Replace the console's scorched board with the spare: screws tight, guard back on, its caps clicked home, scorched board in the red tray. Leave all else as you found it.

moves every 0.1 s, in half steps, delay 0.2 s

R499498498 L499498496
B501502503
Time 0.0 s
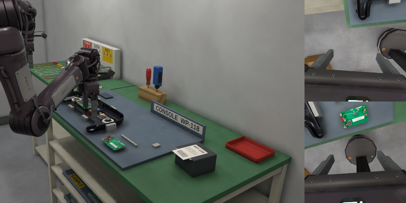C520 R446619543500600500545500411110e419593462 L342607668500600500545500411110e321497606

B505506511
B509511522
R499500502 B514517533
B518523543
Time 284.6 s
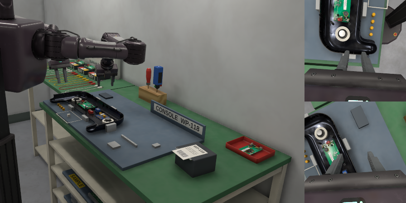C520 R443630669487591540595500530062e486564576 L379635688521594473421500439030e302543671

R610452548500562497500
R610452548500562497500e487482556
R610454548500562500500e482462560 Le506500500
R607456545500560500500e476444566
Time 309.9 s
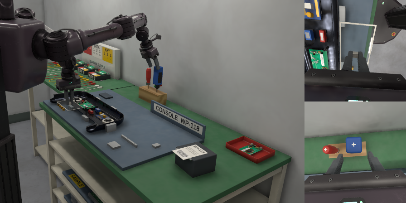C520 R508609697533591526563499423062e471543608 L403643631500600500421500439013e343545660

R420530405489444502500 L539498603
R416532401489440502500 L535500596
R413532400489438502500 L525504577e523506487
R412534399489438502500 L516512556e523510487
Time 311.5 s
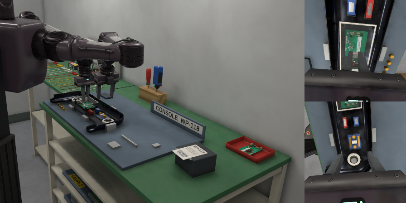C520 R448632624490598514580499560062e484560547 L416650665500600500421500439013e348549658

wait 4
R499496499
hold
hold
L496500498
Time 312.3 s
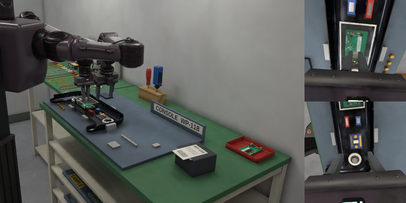C520 R448632623489598514579500561062e484560547 L416650665500600500421500439013e348549658

L496504501
L496510501
L496512498
L497512497
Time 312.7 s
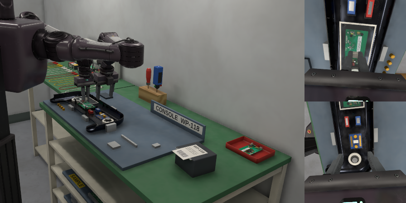C520 R448632623489598514579500561062e484560547 L416651665500600500421500439013e348549658

L497512497
hold
hold
R497500500
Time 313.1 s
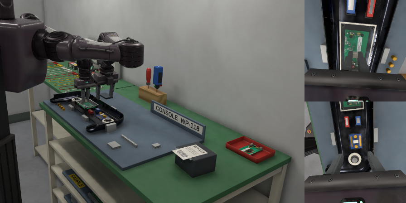C520 R448632623489598514579500561062e484560547 L416653665500600500421500439013e348551658

hold
L497502500500500500513
hold
hold
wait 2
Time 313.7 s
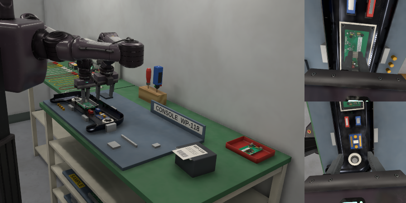C520 R448632623490598514579500561062e484560547 L416653665500600500421500439013e349551657

hold
L497494497
L496482496
L490470495499500499500
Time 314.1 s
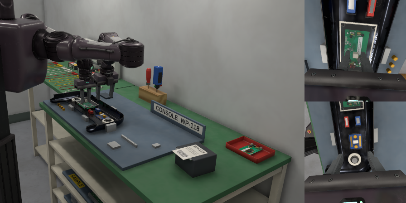C520 R448632624489598514579500561062e484560547 L416654665500600500421500439026e349552657

L469464485495500494500
L446466468489500491500
L420476454482500487500e396484550
L406492445479500484500
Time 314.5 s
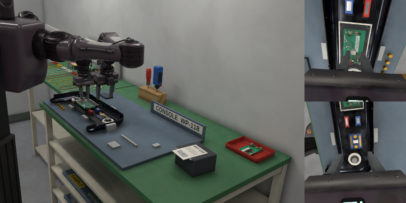C520 R448632623489598514579500561062e484560547 L413649663502600498421500439026e344548660

L414508451481500485500
L434520461485500490500
L459534473489500494500
L479542484
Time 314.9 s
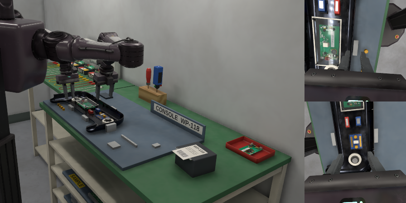C520 R448632623490598514579500561062e484560547 L395647653513598485421501439026e319548671

L490536493497500500500
L496524498
L497510500
L496502498
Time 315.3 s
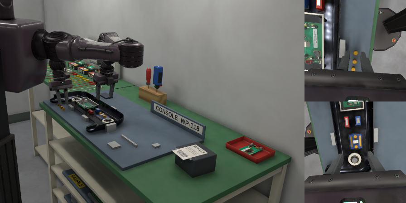C520 R448632623489598514579500561062e484560547 L390655649515597480421500439026e313554672

hold
hold
L497508497
L497518494
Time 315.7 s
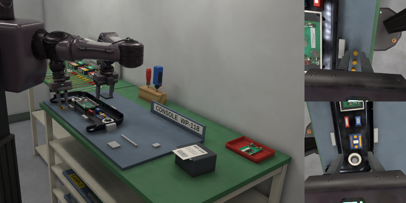C520 R448632623490598514579500561062e484560547 L389656649515597479421500439026e313555672

L497518497
L497514500
L497508497
hold
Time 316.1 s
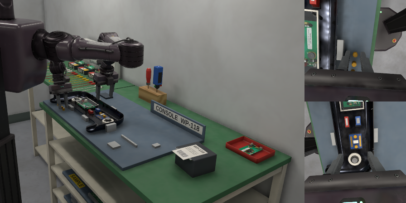C520 R448632623489598514579500561062e484560547 L389659649515597479421499439026e313556672

hold
hold
L497498500501500499474
hold
hold
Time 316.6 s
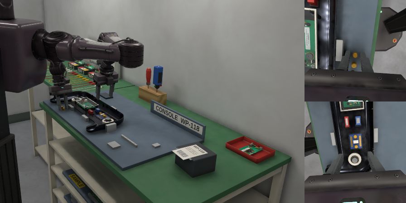C520 R448632623489598514579500561062e484560547 L389660649515597479421500439026e313557672

hold
hold
hold
L499490499e503488500
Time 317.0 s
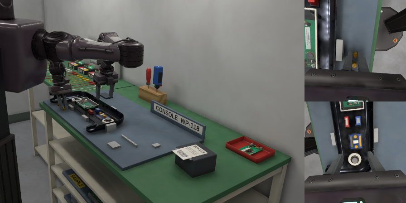C520 R448632623489598514579500561062e484560547 L389660649516597480421500439012e313557672

L499472499
L504454499
L513438502
L537442504
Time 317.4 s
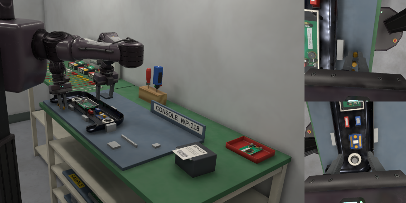C520 R448632623489598514579500561062e484560547 L389658649516597480421500439012e313555672

L573462511
L603482517e596498477
L615494519e612506465
L615496519e611510455
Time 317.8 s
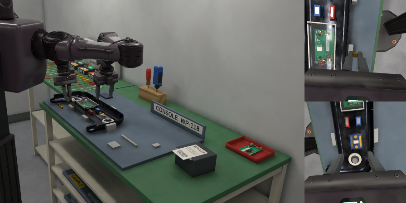C520 R448632623490599514579500561062e484560547 L399646651516597480421500439012e319550671

L603498517500500497500e601514447
L582502514
L555508509
L530516505
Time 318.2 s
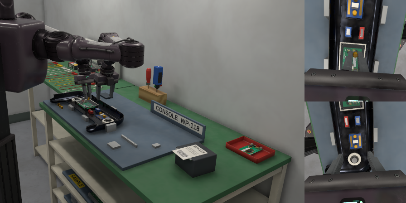C520 R448632623489598514579500561062e484560547 L424646655515597479421499439012e343551661

L510520502
L499516501
L496508498
hold
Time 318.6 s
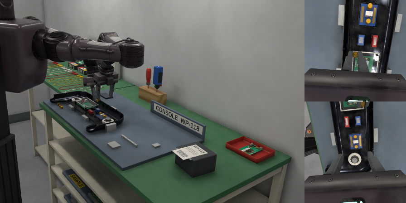C520 R448632623490598514579500561062e484560547 L433649656516597479421500439012e351555656

hold
hold
L496504498
L496510498
L496512498
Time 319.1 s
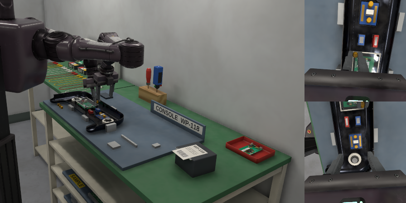C520 R448632623489598514579500561062e484560547 L433650656516597480421500439012e351556656

L497512497
hold
hold
L497502497500500500514
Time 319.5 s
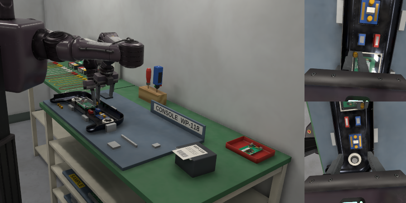C520 R448632623489598514579500561062e484560547 L433653657516597479421500439012e352557655

hold
hold
hold
hold
hold
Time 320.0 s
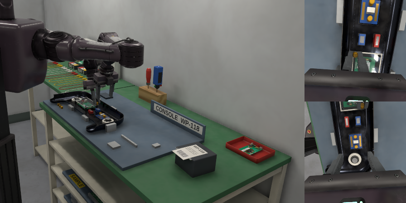C520 R448632623489598514579500561062e484560547 L433653656516597480421500439016e352557655

L494494500
L493482498
L487470498501500501500
L462466497504500504500
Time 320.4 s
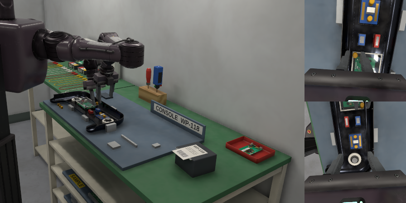C520 R448632623489598514579500561062e484560547 L433653656516597479421500439026e352558655

L429468497508500506500
L398480496512500508500
L378494495515500510500e431466534
L373498495515500513500e432466527
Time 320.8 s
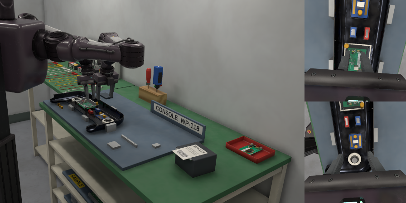C520 R448632623489598514579500561062e484560547 L422646656513598484421500439026e345552660

L376502492515500513500e435474522
L396510493512500510500e448486515
L420520495510500510500e466494510
L448534497
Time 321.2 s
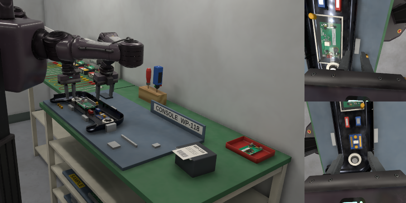C520 R448632623490598514579500561062e484560547 L398646655505600495421501439026e328544667

L472542499503502503500
L487536498
L494526497501500501500
L497512497
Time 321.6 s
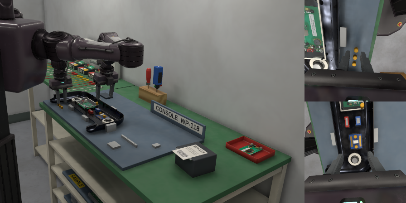C520 R448632623489598514579500561062e484560547 L385654655500600500421500439026e323546669

hold
hold
L499508499
L497518497
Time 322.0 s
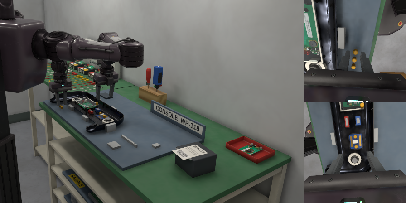C520 R448632623489598514579500561062e484560547 L385656655500600500421500439026e324548669

L497520497
L497516497
hold
hold
